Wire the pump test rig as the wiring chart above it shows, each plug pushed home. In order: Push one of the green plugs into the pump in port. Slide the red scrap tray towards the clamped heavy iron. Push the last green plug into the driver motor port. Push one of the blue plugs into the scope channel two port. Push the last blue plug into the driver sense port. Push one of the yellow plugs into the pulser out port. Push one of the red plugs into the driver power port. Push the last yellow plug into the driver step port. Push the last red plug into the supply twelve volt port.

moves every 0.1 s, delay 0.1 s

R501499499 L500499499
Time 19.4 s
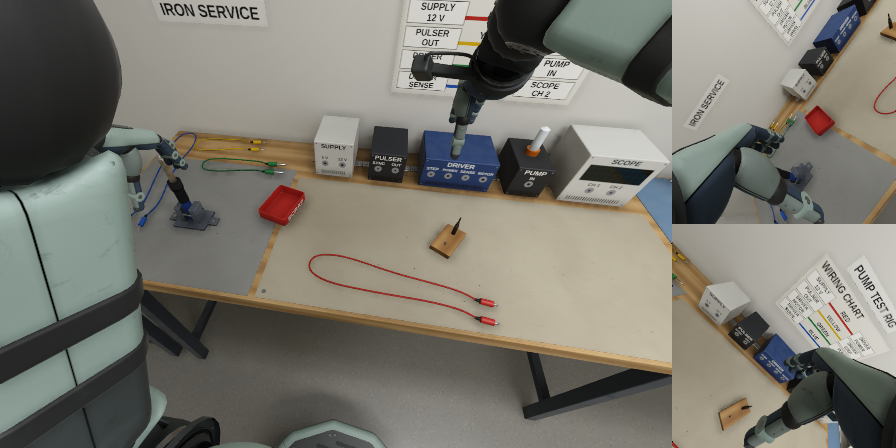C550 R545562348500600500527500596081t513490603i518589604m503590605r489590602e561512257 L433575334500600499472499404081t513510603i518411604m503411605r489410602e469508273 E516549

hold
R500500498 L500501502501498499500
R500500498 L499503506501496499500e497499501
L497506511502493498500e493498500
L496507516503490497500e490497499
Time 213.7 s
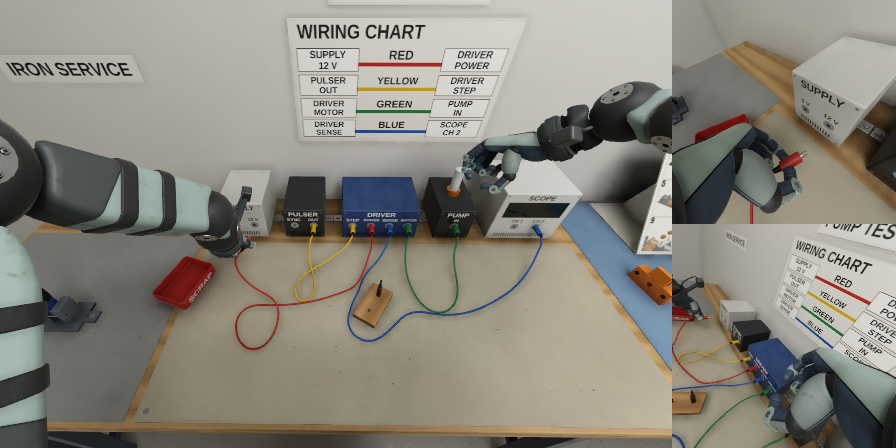C546 R559578350460590481457500590011t514522590i514557592m506536562r491533555e600528264 L448630357543581540590464476003t514473590i515452592m506462553r492464547e435530289 E500545

L497514515
L499509511
L499504506
hold
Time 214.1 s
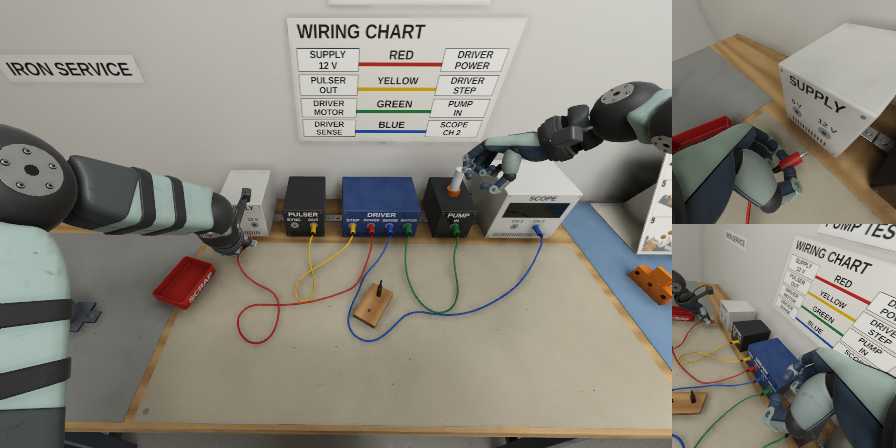C546 R559578349460590481457500590011t514522590i514557592m506536562r491533555e599528264 L448634363544580540590463476003t514473590i515452592m506462553r492464547e435535293 E500545

hold
hold
L500499503
L500499508499499500500
L500500510
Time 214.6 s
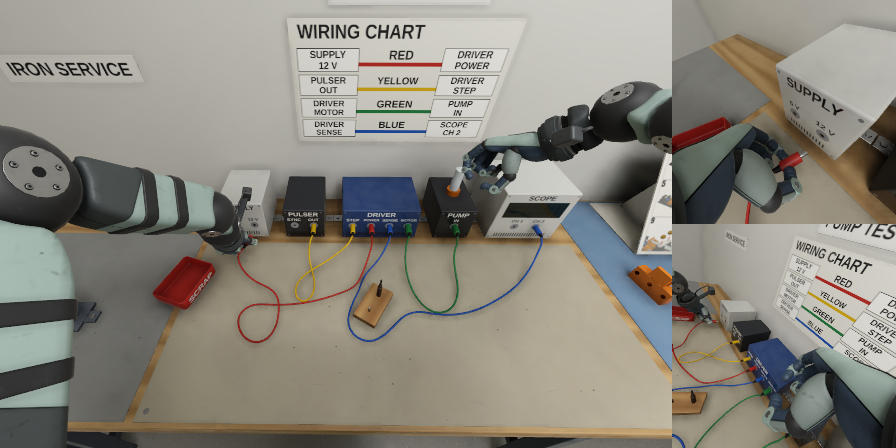C546 R559578350460590481457499590011t514522590i514557592m506536562r491533555e600528264 L448634365544581540590463476003t514473590i515452592m506462553r492464547e436536294 E500545

L500500510
L499500509500499500500
L499499508
L499499506500499500500
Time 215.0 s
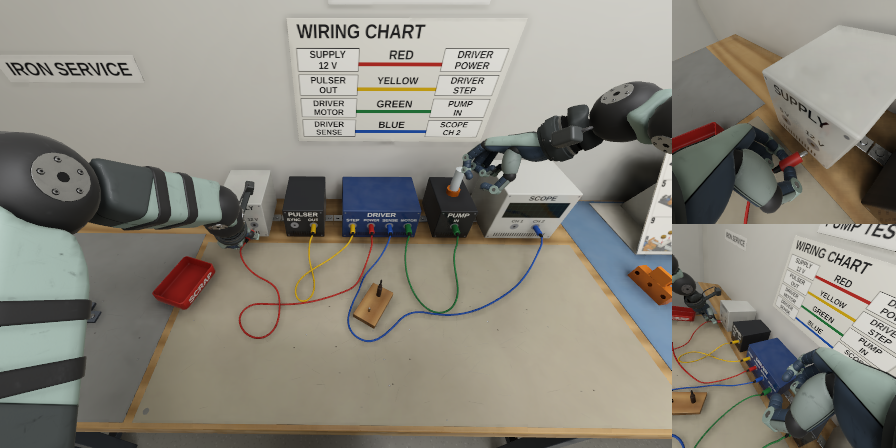C546 R559578349460590481457500590011t514522590i514557592m506536562r491533555e600528264 L448635369544581540590463478003t514473590i515452592m506462553r492464547e437538295 E500545

L500499505
L499500504
L499499503
L499499502
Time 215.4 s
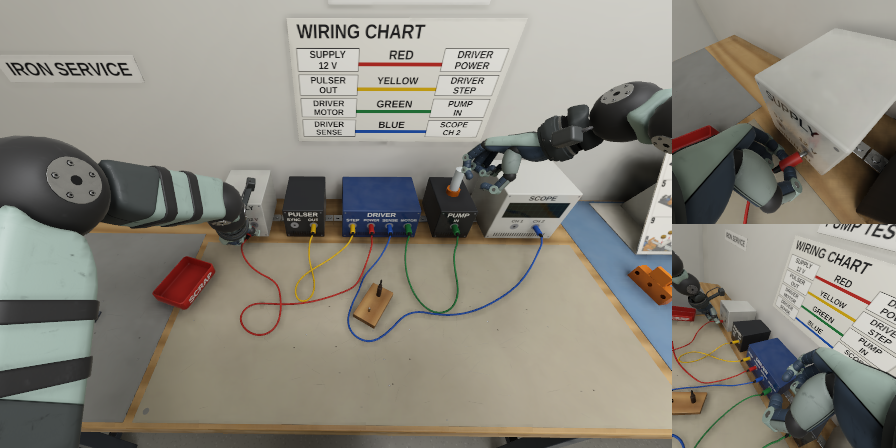C546 R559578349460590481457500590011t514522590i514557592m506536562r491533555e599528264 L448635371543581540590463478003t514473590i515452592m506462553r492464547e438539296 E500545

L500499502
hold
Li502508496
Lt502490496i502509495
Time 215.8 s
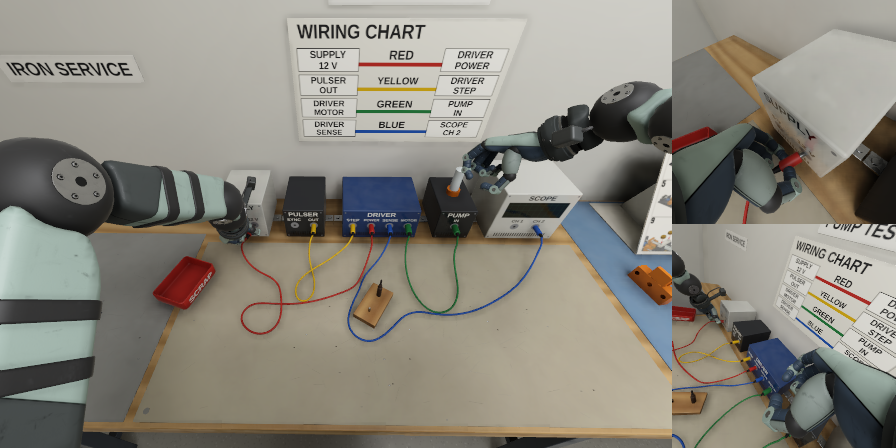C546 R559578350460590481457500590011t514522590i514557592m506536562r491533555e600528264 L448635372543581540590463478003t514472590i515452592m506462553r492464547e438539297 E500545

L500499500t502488495i502511494
L500499500499499500500t502485492i502514490
L501498500496494500500t504477485i504521483m500500501
L503497500493489500500t505472479i505525477
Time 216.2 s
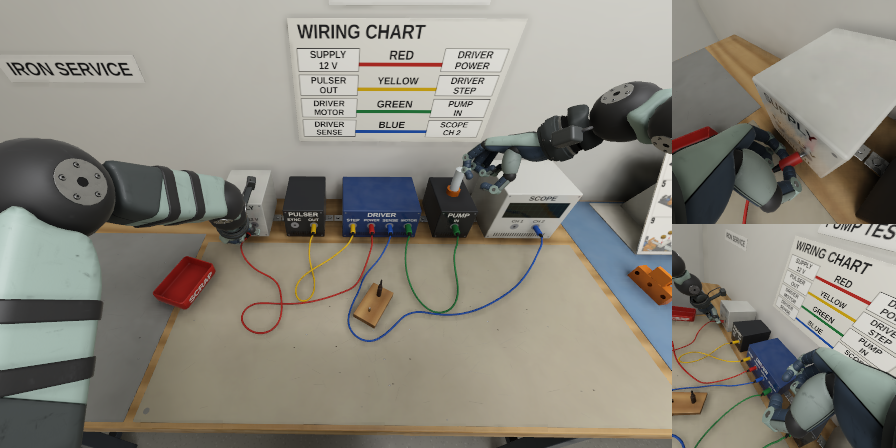C546 R559578350460590481457500590011t514522590i514557592m506536562r491533555e600528264 L448635372542582539591462482001t514471590i516453591m506462553r492464547e439540297 E500545

L504496500492486500500
L504496500491485500500i506525478m500500499
L504496501491484500500
L504497501491483500500
